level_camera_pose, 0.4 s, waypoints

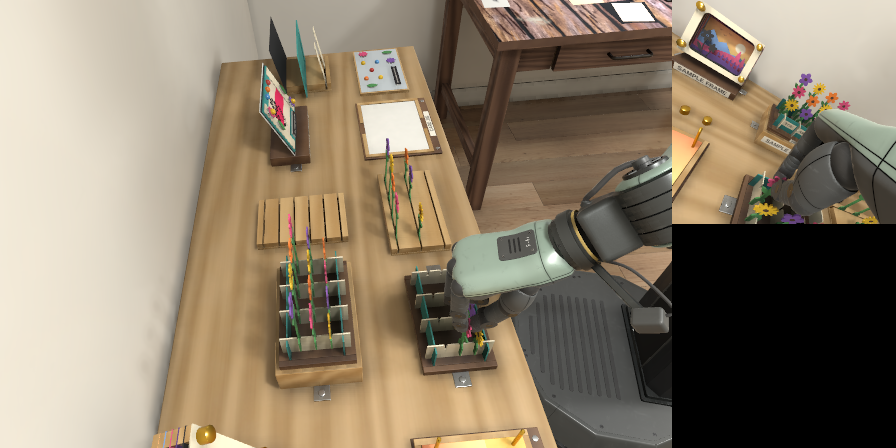R 140 547 302, -12 99 0, -98 -12 14, 0, tips 19 48 148, 22 62 150, 8 54 76, -13 52 67. Base. Camera 658, -4 75 66, 100 6 0
R535637326488599500402488514000t500500500i500500500m500500500r500500500 B500500500

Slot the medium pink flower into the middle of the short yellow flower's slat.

Rt501504499i501496499
